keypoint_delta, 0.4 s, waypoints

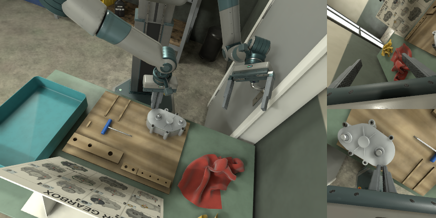R 84 678 518, 0 100 1, -99 0 -10, 8. L 375 489 414, -28 36 -89, -57 68 46, 128. Base. Camera 757, 14 79 59, 98 -18 0

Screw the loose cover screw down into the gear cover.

R499501501483500478517500516 L500500500500500499499500499 B500500500
